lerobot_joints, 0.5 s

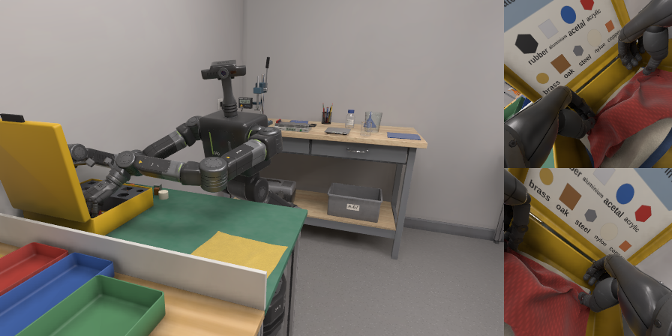R joints 70 19 -24 60 41 -66 -10, 749 -218 835, 18 7 -98, 92 35 20, 23, tips 15 28 124, 21 68 125, 4 64 124, -13 66 122, -27 68 110. L joints 88 4 -79 69 32 -70 75, 682 -65 829, 20 -13 -97, -98 -8 -19, 0, tips 15 -41 123, 21 -54 126, 4 -52 124, -12 -47 122, -28 -49 109. Torso joints 172. Base. Camera 1091 973 1307, -74 -61 -29, -64 77 2
{"right_j1.pos": 70.3, "right_j2.pos": 19.1, "right_j3.pos": -23.5, "right_j4.pos": 60.5, "right_j5.pos": 41.4, "right_j6.pos": -66.0, "right_j7.pos": -10.4, "right_grip.pos": 24, "right_thumb_x.pos": 15.2, "right_thumb_y.pos": 28.0, "right_thumb_z.pos": 124.3, "right_index_x.pos": 20.9, "right_index_y.pos": 67.6, "right_index_z.pos": 125.2, "right_middle_x.pos": 4.4, "right_middle_y.pos": 64.2, "right_middle_z.pos": 124.0, "right_ring_x.pos": -12.7, "right_ring_y.pos": 65.8, "right_ring_z.pos": 121.7, "right_little_x.pos": -27.5, "right_little_y.pos": 67.9, "right_little_z.pos": 109.6, "left_j1.pos": 88.2, "left_j2.pos": 4.1, "left_j3.pos": -78.7, "left_j4.pos": 68.5, "left_j5.pos": 32.3, "left_j6.pos": -70.4, "left_j7.pos": 74.9, "left_grip.pos": 0, "left_thumb_x.pos": 15.3, "left_thumb_y.pos": -40.5, "left_thumb_z.pos": 123.2, "left_index_x.pos": 20.5, "left_index_y.pos": -53.7, "left_index_z.pos": 126.0, "left_middle_x.pos": 4.0, "left_middle_y.pos": -52.2, "left_middle_z.pos": 124.3, "left_ring_x.pos": -12.3, "left_ring_y.pos": -47.2, "left_ring_z.pos": 121.7, "left_little_x.pos": -28.0, "left_little_y.pos": -49.2, "left_little_z.pos": 109.1, "t1.pos": 172.3, "forward.pos": 0.0, "left.pos": 0.0, "turn_left.pos": 0.0}

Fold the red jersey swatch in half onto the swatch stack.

{"right_j1.pos": 72.1, "right_j2.pos": 17.6, "right_j3.pos": -24.7, "right_j4.pos": 55.0, "right_j5.pos": 41.1, "right_j6.pos": -66.3, "right_j7.pos": -11.7, "right_grip.pos": 3, "right_thumb_x.pos": 15.9, "right_thumb_y.pos": 37.5, "right_thumb_z.pos": 121.8, "right_index_x.pos": 20.8, "right_index_y.pos": 61.2, "right_index_z.pos": 124.6, "right_middle_x.pos": 3.5, "right_middle_y.pos": 63.2, "right_middle_z.pos": 124.6, "right_ring_x.pos": -12.7, "right_ring_y.pos": 63.4, "right_ring_z.pos": 121.7, "right_little_x.pos": -27.5, "right_little_y.pos": 65.1, "right_little_z.pos": 109.6, "left_j1.pos": 88.1, "left_j2.pos": 3.9, "left_j3.pos": -78.7, "left_j4.pos": 67.7, "left_j5.pos": 32.4, "left_j6.pos": -69.9, "left_j7.pos": 74.5, "left_grip.pos": 0, "left_thumb_x.pos": 17.5, "left_thumb_y.pos": -57.6, "left_thumb_z.pos": 116.2, "left_index_x.pos": 19.7, "left_index_y.pos": -40.9, "left_index_z.pos": 120.9, "left_middle_x.pos": 4.3, "left_middle_y.pos": -48.9, "left_middle_z.pos": 123.0, "left_ring_x.pos": -12.2, "left_ring_y.pos": -47.2, "left_ring_z.pos": 121.7, "left_little_x.pos": -27.9, "left_little_y.pos": -49.2, "left_little_z.pos": 109.1, "t1.pos": 171.8, "forward.pos": -0.1, "left.pos": 0.0, "turn_left.pos": 0.0}
